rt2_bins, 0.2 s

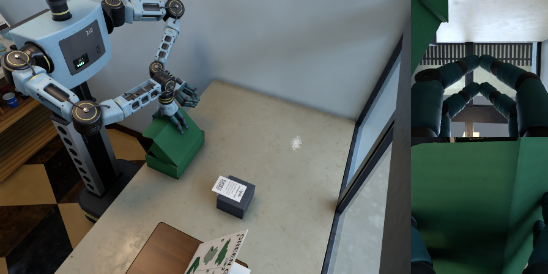R 441 42 140, 0 1 -100, 100 -2 0, 112, tips 18 -67 130, 19 73 128, -19 73 128, -19 -67 130. L 485 191 169, 90 -5 -43, 6 100 0, 0, tips 19 6 130, 19 -7 130, -19 -6 130, -19 7 130. Base. Camera 985 -688 1024, -31 61 -73, 89 46 0

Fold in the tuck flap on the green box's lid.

0 129 128 127 128 123 128 9 128 128 128 128 125 129 128 125 129 128 127 128 128 128 128 128 128 128 255 128 128 128 128 128 128 128 128 128 128 128 128 128 128 128
